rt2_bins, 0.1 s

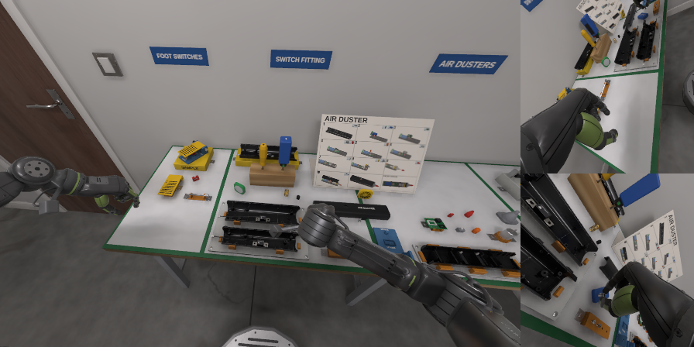R 427 -157 79, -1 -38 -92, 100 -1 0, 0, tips 15 36 124, 16 57 125, 7 44 69, -10 41 61, -21 40 55. L 422 443 140, -1 0 -100, -65 76 1, 18, tips 15 -24 124, 15 -70 125, 6 -43 74, -10 -40 66, -22 -39 60. Base. Camera 104 8 636, 71 5 -70, 7 -100 0

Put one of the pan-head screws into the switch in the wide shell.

0 135 145 128 128 131 128 255 128 128 128 128 128 128 128 128 128 128 128 128 128 128 128 128 128 128 128 128 128 207 128 128 128 128 128 128 128 128 128 128 128 128 128 128 128 128 128 128
